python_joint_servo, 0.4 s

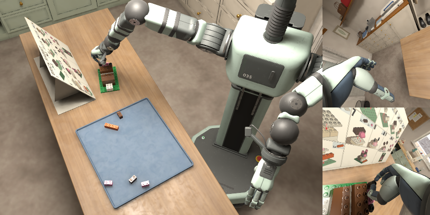R joints 143 58 -68 92 -2 9 27, 119 -736 105, 0 1 -100, -16 -99 -1, 5, tips 14 26 90, 15 50 91, 6 37 57, -8 34 51. L joints 152 4 31 94 32 -22 -2, 571 91 390, 0 0 -100, -100 0 0, 81, tips 13 10 103, 18 -89 104, 3 -89 105, -11 -90 102. Torso joints 794. Base. Camera 996 -12 1280, -53 -23 -82, -41 91 0
right.servo_j([2.502, 1.008, -1.186, 1.607, -0.037, 0.161, 0.470])
right.gripper.move(0.005)
right.move_thumb(0.014, 0.026, 0.090)
right.move_index(0.015, 0.050, 0.091)
right.move_middle(0.006, 0.037, 0.057)
right.move_ring(-0.008, 0.034, 0.051)
left.servo_j([2.650, 0.076, 0.548, 1.635, 0.567, -0.379, -0.043])
left.gripper.move(0.081)
left.move_thumb(0.013, 0.010, 0.103)
left.move_index(0.018, -0.089, 0.104)
left.move_middle(0.003, -0.089, 0.105)
left.move_ring(-0.011, -0.090, 0.102)
torso.move(0.794)
base.move(0.000, 0.000, 0.000)

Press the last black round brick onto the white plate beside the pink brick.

right.servo_j([2.490, 1.028, -1.157, 1.616, -0.021, 0.201, 0.469])
right.gripper.move(0.002)
right.move_thumb(0.014, 0.028, 0.089)
right.move_index(0.015, 0.047, 0.091)
base.move(0.000, 0.000, -0.001)
